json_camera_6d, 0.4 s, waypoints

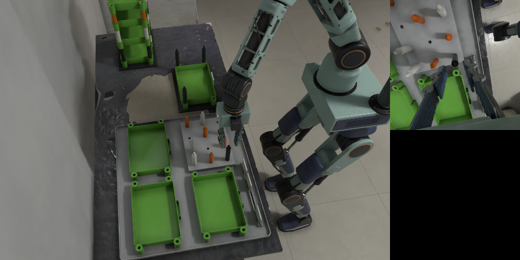R 119 38 1208, 1 59 80, 99 -14 9, 38. Base. Camera 1128, -1 -60 -80
{"arm": {"position": [0.119, 0.038, 1.208], "rotation": [-0.167, -0.792, 0.588, 0.986, -0.140, 0.092], "gripper": 0.038}, "base": [0.000, 0.000, 0.000]}

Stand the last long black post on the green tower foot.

{"arm": {"position": [0.119, 0.068, 1.248], "rotation": [-0.167, -0.790, 0.590, 0.986, -0.140, 0.092], "gripper": 0.038}, "base": [0.000, 0.000, 0.000]}
